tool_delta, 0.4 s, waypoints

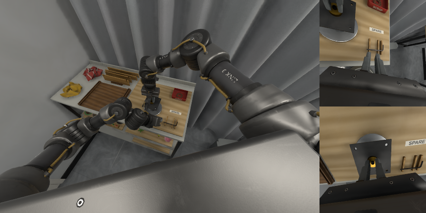R -57 605 457, 0 100 0, 98 0 -21, 16. L -3 578 296, 48 78 40, 84 -29 -45, 13. Head -13 56. Camera 715, 0 83 56, 100 0 0

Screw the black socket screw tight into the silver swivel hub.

R500500500500500396500 L499519520513492571500 E501500
